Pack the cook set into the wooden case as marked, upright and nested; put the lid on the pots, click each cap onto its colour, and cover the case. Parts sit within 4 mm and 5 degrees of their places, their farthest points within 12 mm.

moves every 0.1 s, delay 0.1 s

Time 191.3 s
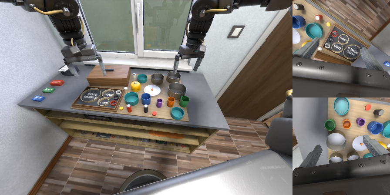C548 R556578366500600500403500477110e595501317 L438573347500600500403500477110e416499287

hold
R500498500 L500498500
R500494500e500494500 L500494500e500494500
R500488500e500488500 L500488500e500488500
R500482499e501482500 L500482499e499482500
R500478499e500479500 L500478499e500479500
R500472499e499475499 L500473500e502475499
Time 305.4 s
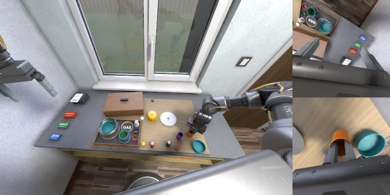C548 R587681328500600500579501439019e632573315 L401573311500600500403500477110e378497253

R473455499
R461462498
R451473498e460485534
R444485497e449491539
R442493498e445498537
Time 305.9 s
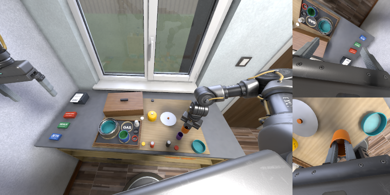C548 R570664327500600501579501438019e625565322 L401573311500600500403500477110e378497253

R441498497
R443499497
R442499496
R441500496
R442500497e438500515
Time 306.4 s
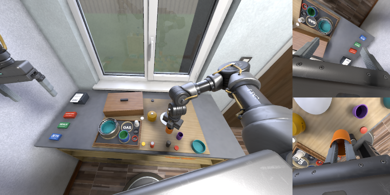C548 R540662325500600500579500439019e596566338 L401573311500600500403500477110e378497253

R442500498e439501510
R441499498e439501506
R442499496
R443499496
R442500497
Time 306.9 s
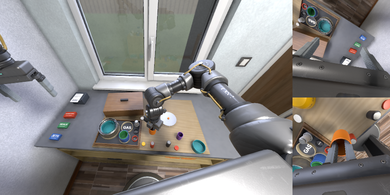C548 R512663323500600500579500438019e565567342 L401574311500600500403500477110e378497253

R442500497
R442500497
R442501497
R443502497e448500483
R446503497
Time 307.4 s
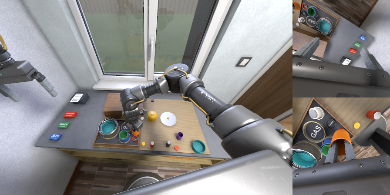C548 R480663321500600500579500438019e533569335 L401573311500600500403500477110e378497253

R451504498
R463506498
R476507499
R489505500
hold
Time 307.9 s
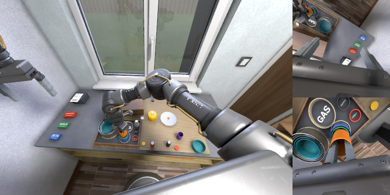C548 R463665321500600500579500439019e518571328 L401573311500600500403500477110e379497253

hold
hold
hold
hold
R500504500
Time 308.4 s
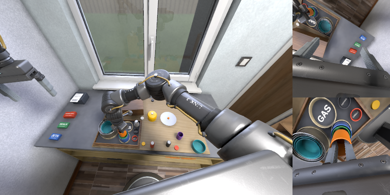C548 R463665321500600500579500439019e518571328 L401573311500600500403500477110e378497253

R500509500
R500513499
R500515499
R500523499
R500530500
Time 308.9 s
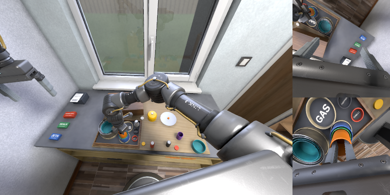C548 R463671320500600500579500439019e517574327 L401573311500600500403500477110e378497253

R501529500
R501522501
R500514500
R500510500
R500505499
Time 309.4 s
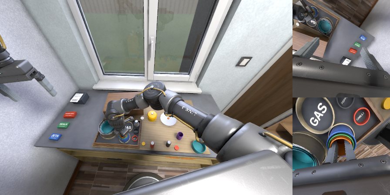C548 R463683320500600500579500439019e516583324 L401573311500600500403500477110e378497253

hold
hold
hold
R500500500500500500492
hold
hold
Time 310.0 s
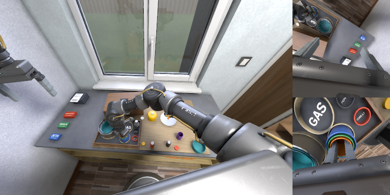C548 R463683320500600500579500439019e516584324 L401573311500600500403500477110e378497253

hold
hold
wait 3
R500494500
R501487500
R501475501
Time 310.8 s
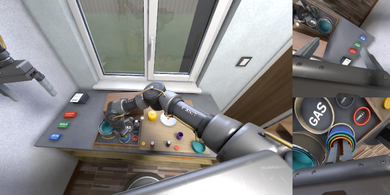C548 R463681320500600500579500439011e516582324 L401573311500600500403500477110e378497253

R506468500e508475511
R522472501
R541484501499500500489
R554494501
R557499502
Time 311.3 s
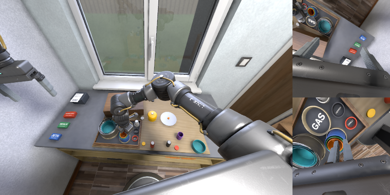C547 R474671321499600500579500439006e525575331 L401573311500600500403500477110e379497253

R558503501
R557504501500500499500e549498514
R557503500
R556502501
R557503501
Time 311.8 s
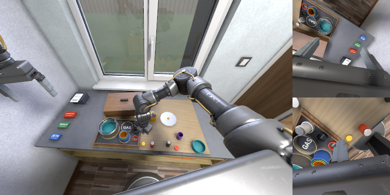C548 R502672322500600500579500439000e550574340 L401573311500600500403500477110e378497253

R558503501
R557503501e554497500
R558503501e556495497
R556503501
R556503501
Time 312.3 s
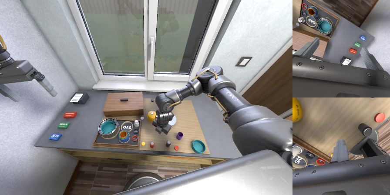C548 R531673322500600500579500439000e577573341 L401573311500600500403500477110e378497253

R557504501
R557505501
R554506501
R547507500e547498478
R536508500e532498483
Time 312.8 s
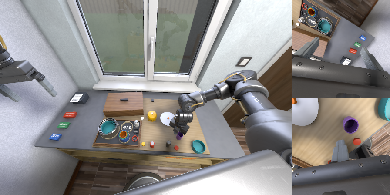C548 R558676323500600500579500439000e606573333 L401573311500600500403500477110e378497253

R522508501
R511505501
R504502501
hold
hold
hold
